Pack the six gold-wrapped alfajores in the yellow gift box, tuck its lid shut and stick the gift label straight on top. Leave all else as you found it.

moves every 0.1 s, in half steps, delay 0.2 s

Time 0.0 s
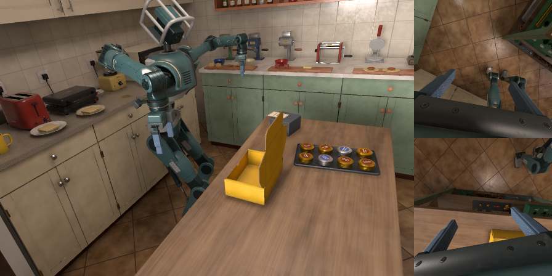C527 R459604457500600499517501599110e412538514 L552612693501600500483500401110e504567749

hold
B502499496
B507495486
B513489472
B520483458
B525478446
B529474436
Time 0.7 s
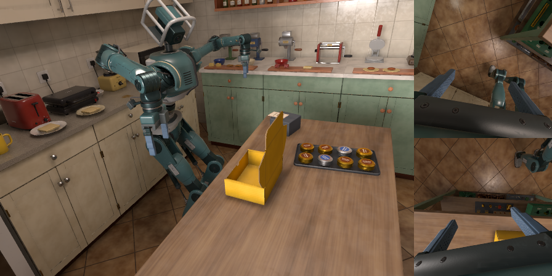C527 R453604454500600499522501598110e409538513 L559612684501600500478500403110e511567744

B532471429
B534469424
B535468422
B535469424
B533471427
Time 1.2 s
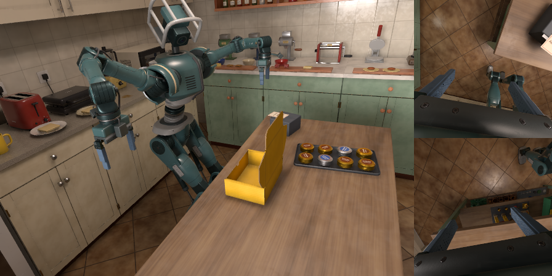C527 R421604438500600499545501589110e394538507 L580612635501600500454500411110e547567708

B529474435
B525477444
B521482454
B515487467
B509493481
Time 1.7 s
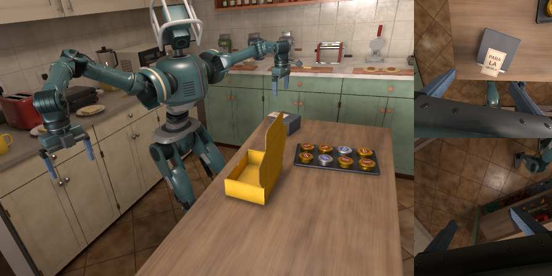C527 R387605430500600499565501576110e377538504 L589612584501600500435501424110e575567661

hold
B500500499
B500500499
B502498496
B504497494
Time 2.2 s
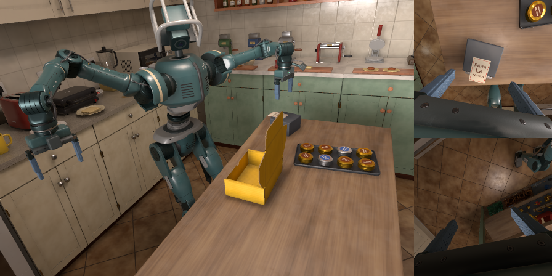C527 R381604430499600499569501572110e373538504 L589612574501600500431500428110e581567647

B504497492
B504497491
B505496489
B506495488
B507495487
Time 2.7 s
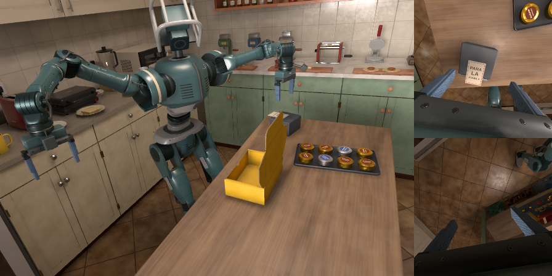C527 R377604430499600499571501571110e371538504 L589612569501600500429500430110e582567643

B507495486
B507494485
B507494484
B507494484
B508493483
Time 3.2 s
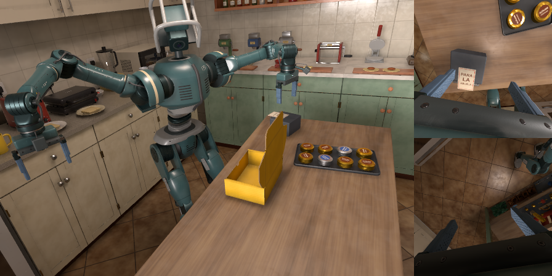C527 R369604430499600500575501567110e367538504 L589612556501600500425500434110e586567630

B509493482
B509493481
B509493482
B508493482
B508493482
